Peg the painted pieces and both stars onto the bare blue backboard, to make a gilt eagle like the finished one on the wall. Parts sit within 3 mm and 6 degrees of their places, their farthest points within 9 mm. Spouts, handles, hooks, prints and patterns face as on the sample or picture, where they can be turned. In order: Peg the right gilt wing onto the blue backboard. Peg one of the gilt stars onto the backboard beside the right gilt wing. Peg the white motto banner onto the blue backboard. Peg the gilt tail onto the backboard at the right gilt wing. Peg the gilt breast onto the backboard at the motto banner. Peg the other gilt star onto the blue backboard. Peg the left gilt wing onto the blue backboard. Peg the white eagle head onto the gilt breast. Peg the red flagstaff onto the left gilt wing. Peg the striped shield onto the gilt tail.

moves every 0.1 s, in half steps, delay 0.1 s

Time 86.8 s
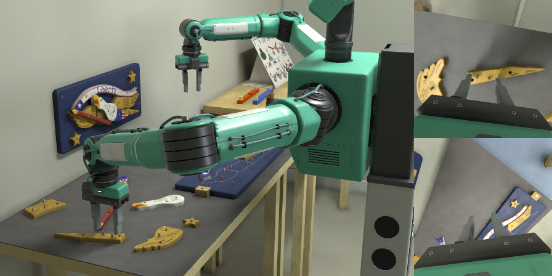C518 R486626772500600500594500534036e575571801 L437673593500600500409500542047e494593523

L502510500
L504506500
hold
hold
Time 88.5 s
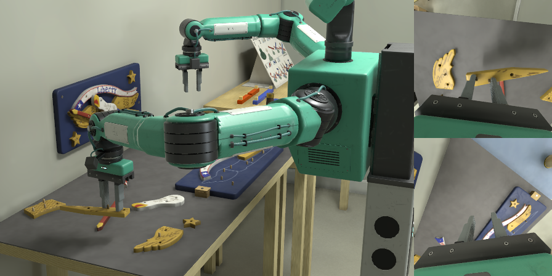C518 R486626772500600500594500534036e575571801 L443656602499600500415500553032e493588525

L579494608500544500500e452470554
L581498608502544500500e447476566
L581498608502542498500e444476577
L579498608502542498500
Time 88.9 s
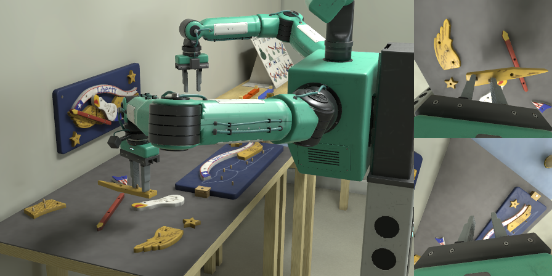C518 R486626772500600500594500534036e575571801 L460654624499600500437500577032e482582538

L579498608502544500500
L581498608502544500500
L581498608500544500500e447482619
L579498608500544500500e454480626
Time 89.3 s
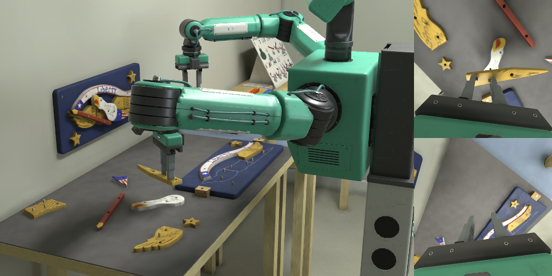C518 R486626772500600500594500534036e575571801 L477654647499600500464500593032e471578560

L579498606502544500500e464484629
L579498606502544498500e473490633
L577498606502544498500e481494638
L577498608502544500500
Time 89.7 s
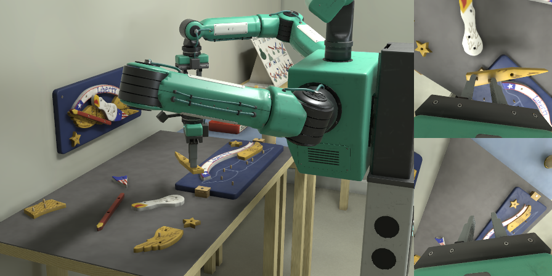C518 R486626772500600500594500534036e575571801 L493654670500600499496501600032e465575589

L579498606502542500500
L579498606502542500500
L577496606502544500500e521506635
L577496606500544500500e529506630
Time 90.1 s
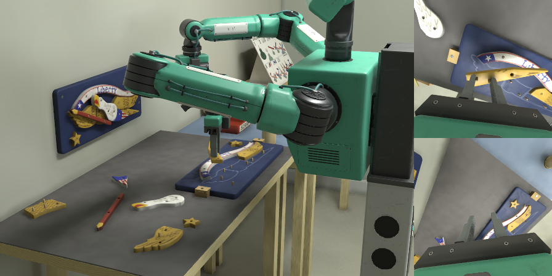C518 R486626772500600500594500534036e575571801 L510654693500600500528500596032e467575618

L579496606502544500500e536512625
L579498604502544500500e544518621
L577500602502542500500e552520616
L575502602502542500500e557520608
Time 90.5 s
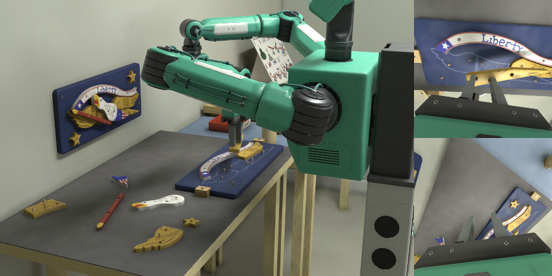C518 R486626772500600500594500534036e575571801 L527654716500600499557501582032e477578645

L565514589502538500500
L550536568502528500500
L529548542502518500500
L511544515
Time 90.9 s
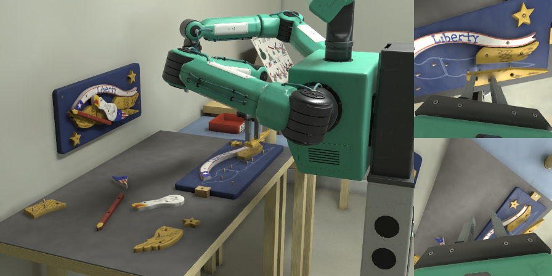C518 R486626773500600500594500534036e575571801 L540659733500600499575501566032e487585661

L500528500
hold
hold
L502498498
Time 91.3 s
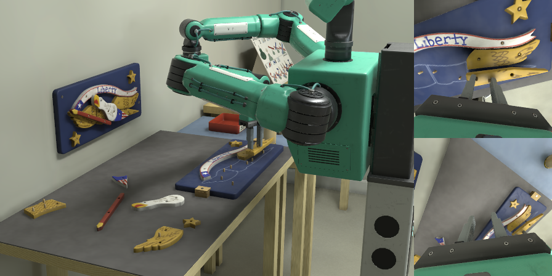C518 R486626772500600500594500534036e575571801 L541665734500600500577500564032e487587662

hold
hold
hold
L500498494
hold
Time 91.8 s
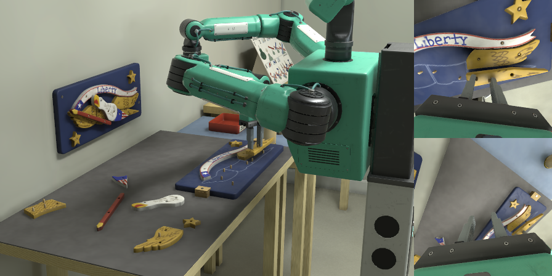C518 R486626772500600500594500534036e575571801 L541665734500600500577500564032e487587662

hold
hold
L500500496
L502504496500502500500
L502506496
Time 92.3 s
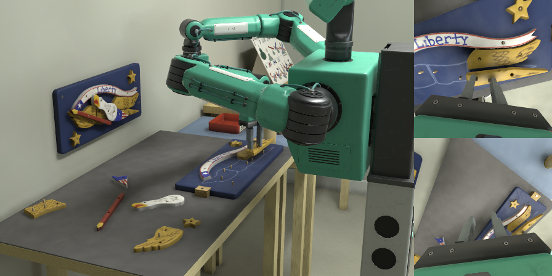C518 R486626772500600500594500534036e575571801 L540665734500600500577500564032e487587661

L502508498
L500508498
L502510498
L502510496
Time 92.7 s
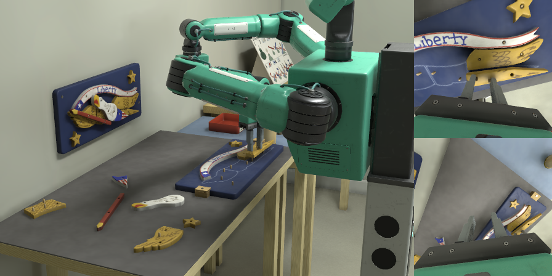C518 R486626772500600500594500534036e575571801 L540667734500600500577500564032e487589662

L502508496
L500508498
L500508498
L500510496
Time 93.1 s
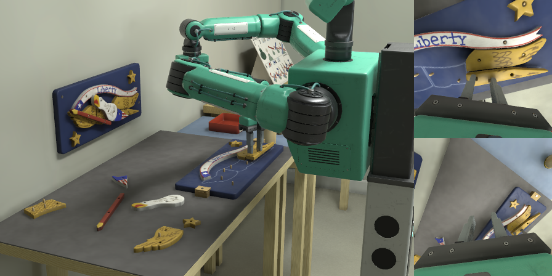C518 R486626772500600500594500534036e575571801 L541669734500600500577500564032e487590662

L500510496
L500510496
L500510496
L500512496
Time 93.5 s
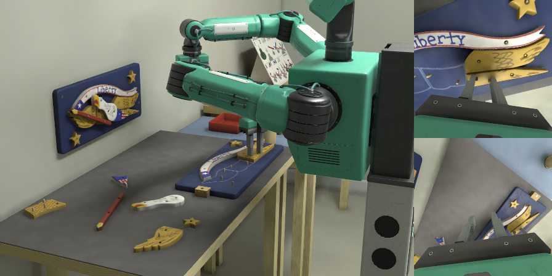C518 R486626772500600500594500534036e575571801 L541671734500600500577500564032e487591662

L500514496
L500516496
Le504504506
hold
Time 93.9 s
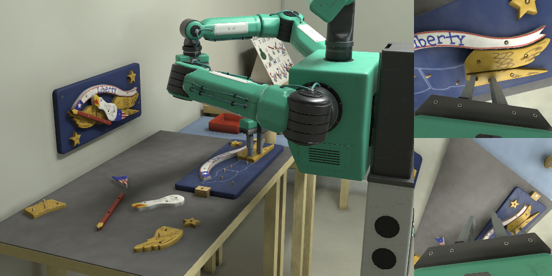C518 R486626772500600500594500534036e575571801 L541671734500600500577500564032e487590662

hold
hold
L500508496
L500500496500500500510
L500498496
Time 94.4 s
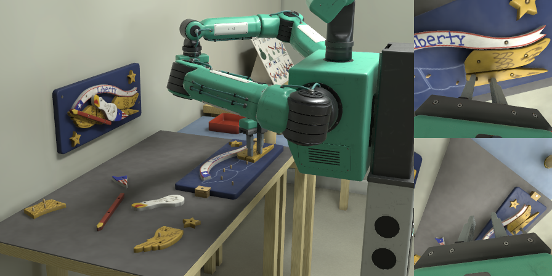C518 R486626772500600500594500534036e575571801 L541671734500600500577500564034e487590662

hold
hold
L502494496
L502484498
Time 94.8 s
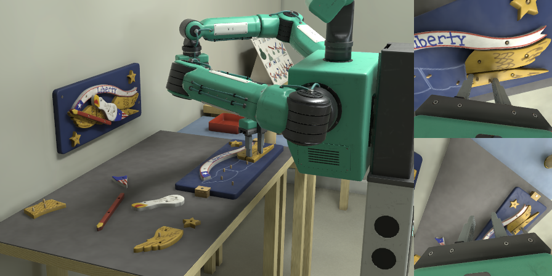C518 R486626772500600500594500534036e575571801 L540671734500600500577500564042e487590662

R502498498 L498470496
L485448489500496502500
L468434477500490502500
L436448457500478500500
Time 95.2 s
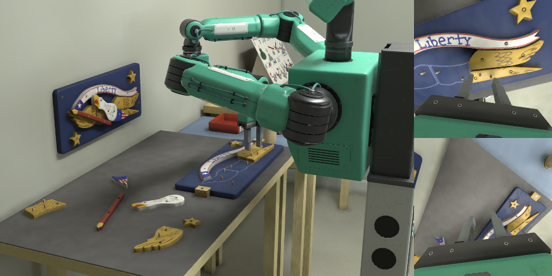C518 R486626773500600500594500534036e575571801 L537661732499600500575501566042e484584658

L409472439500470498528e447480418
L392490429500466500500e444484404
L392496427500466500500e450490402
L394500428500466500500e456496401
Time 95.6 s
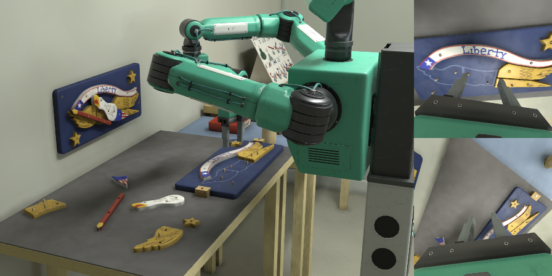C518 R486626772500600500594500534036e575570801 L516658718500600500557500582070e473580638

L394500430500466500500
L394498428498464500500
L394498428498464500500
L392498429500466502500e480502407
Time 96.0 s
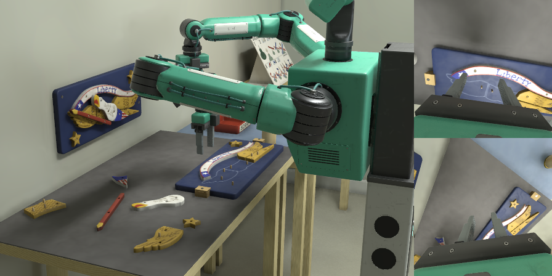C518 R486626772500600500594500534036e575571801 L492658704500600500534500594070e466581617

L392500429500466502500e487500413
L394498430500466500500e491502418
L394498430500466500500e496504424
L394498428500466500500
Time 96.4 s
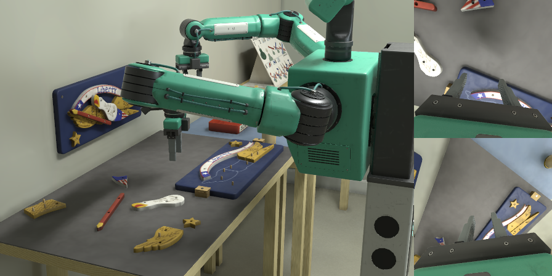C518 R486626772500600500594500534036e575571801 L469658690500600500510500600070e463580599

L394500428498464500500
L392500429498464502500
L392500429500466502500e502506454
L392498430500466502500
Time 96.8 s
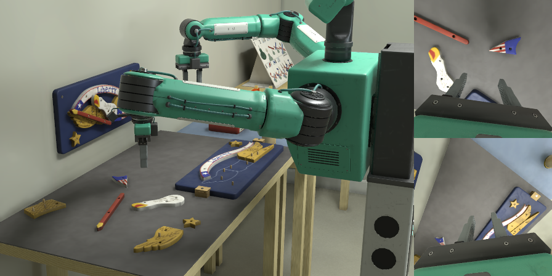C518 R486626772500600500594500534036e575571801 L446658675500600500484500599070e464582585

L392496430500466502500
L394500428498466500500
L394498428500466500500e501512484
L394500430500464502500e500508494
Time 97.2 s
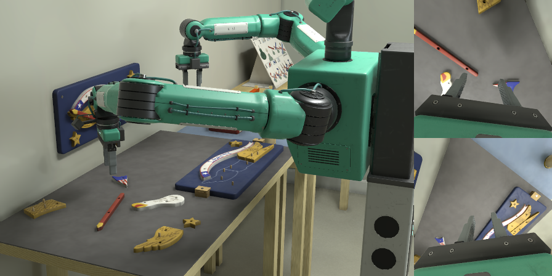C518 R486626772500600500594500534036e575571801 L422658660501600500460500591070e464585578

L394498430500464502500
L394498430500466502500
L394500430498466502500
L398508434498468502500
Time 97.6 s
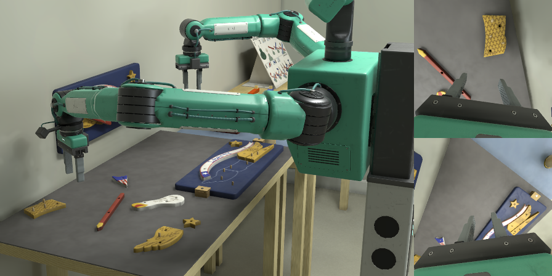C518 R486626772500600500594500534036e575571801 L399657646500600500437500578070e464588579

L407520441500470500500e490530551
L430542455500478502500
L456560471500486502500
L481558488498492502500
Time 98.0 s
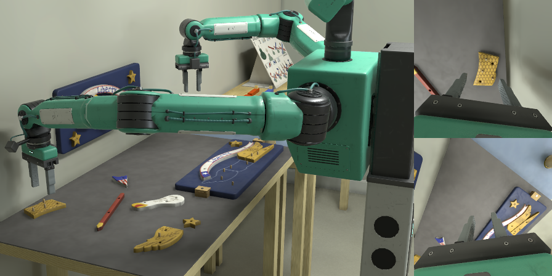C518 R486626772500600500594500534036e575570801 L383666636501600500425500566070e462595587

L496540496
L502518502
hold
hold
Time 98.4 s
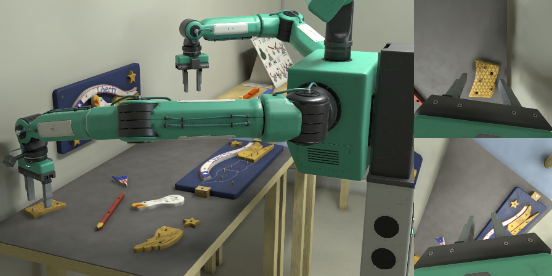C518 R486626772500600500594500534036e575570801 L382672635500600500424500565070e462599588

hold
hold
L504498500
hold
L504498500
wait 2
L500508504502502500495
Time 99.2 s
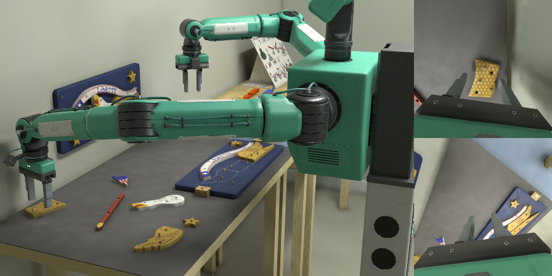C518 R486626772500600500594500534036e575570801 L382672636500600500424500565070e462599588

L497520508
L497528508500502500500
L500526504
L502514500
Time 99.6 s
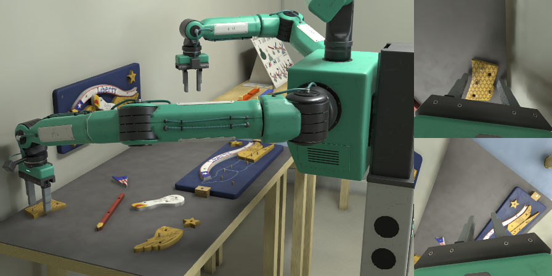C518 R486626772500600500594500534036e575570801 L381677637500600500425500566065e462603592

hold
L504498498
hold
L504498500500500500460
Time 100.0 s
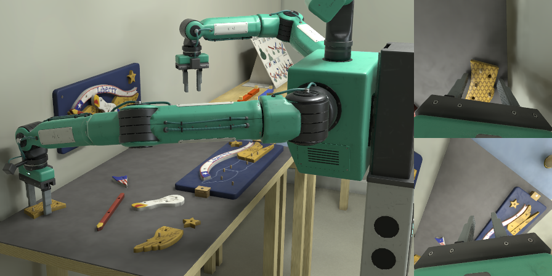C518 R486626772500600500594500534036e575570801 L381678637500600500425500566065e462603592

L504498500500500500460
L504498500500500500460
L502498498500500500490
L502496498500500500490
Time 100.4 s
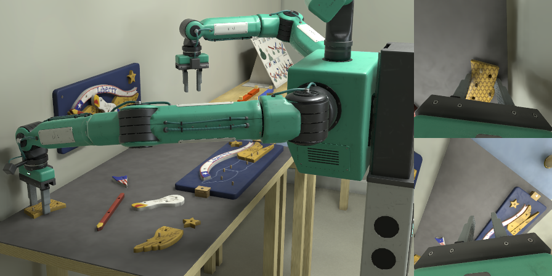C518 R486626772500600500594500534036e575570801 L381678637500600500425500566051e462603592

L504484500500500500490
L504466500
Re496502498 L506436502500502500500e500466500
L517412507500508500500
